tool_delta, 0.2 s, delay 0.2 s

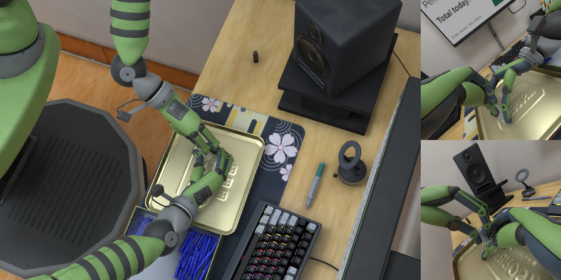R -155 1286 527, -9 48 87, 97 -13 18, 25, tips 15 22 147, 23 62 144, 7 64 144. L -156 1248 531, 25 96 -12, -77 28 57, 8, tips 15 -30 147, 23 -53 143, 5 -54 144. Camera 1309, -10 91 40, 99 11 0

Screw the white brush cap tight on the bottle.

R500500501500500500485t502513500i499493498m499493497 L495502501505527590492t502482499i498508496m500507497
